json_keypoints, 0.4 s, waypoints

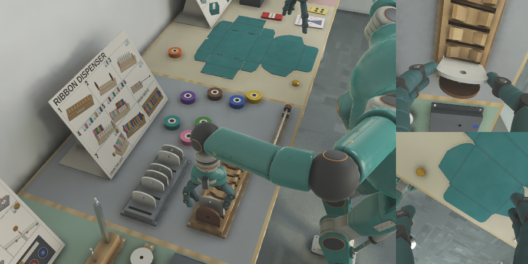R 380 -401 983, 0 0 -100, 57 -82 -1, 126, tips 0 -75 146, 12 74 147, -12 74 147. L 467 431 862, -6 0 -100, -99 -9 6, 71, tips 0 41 145, 12 -39 148, -12 -54 147. Base. Camera 284 1079 1750, 23 -69 -68, -95 -31 -1
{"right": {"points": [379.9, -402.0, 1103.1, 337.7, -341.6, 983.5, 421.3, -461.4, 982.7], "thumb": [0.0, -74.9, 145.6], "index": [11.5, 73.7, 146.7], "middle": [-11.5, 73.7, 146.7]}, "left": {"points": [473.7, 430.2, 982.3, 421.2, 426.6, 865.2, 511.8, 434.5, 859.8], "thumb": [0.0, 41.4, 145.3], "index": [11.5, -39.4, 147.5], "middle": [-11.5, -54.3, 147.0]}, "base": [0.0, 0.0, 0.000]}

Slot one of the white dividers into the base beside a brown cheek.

{"right": {"points": [379.8, -402.0, 1103.2, 337.7, -341.6, 983.6, 421.3, -461.4, 982.9], "middle": [-11.5, 73.6, 146.8]}, "left": {"points": [472.9, 430.6, 971.0, 428.1, 427.6, 853.4, 504.1, 434.5, 849.1], "thumb": [0.0, 28.7, 143.9], "index": [11.5, -20.1, 144.5], "middle": [-11.5, -54.6, 147.0]}}
